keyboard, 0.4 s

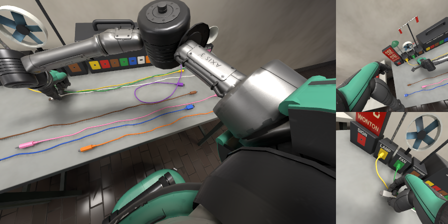R -386 374 297, -12 99 -1, -39 -4 92, 9, tips 13 37 123, 24 62 126, 6 60 123, -10 40 62, -21 39 56. L -396 -50 44, 0 100 0, 56 0 -83, 96, tips 15 12 123, 21 -106 124, 4 -106 125, -13 -107 122, -28 -104 102. Base. Head -34 46. Camera 389, 10 82 56, 99 -12 0

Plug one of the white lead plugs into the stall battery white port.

R> d1 r10 e2 x9 ring 0 1 -4 little 0 1 -3
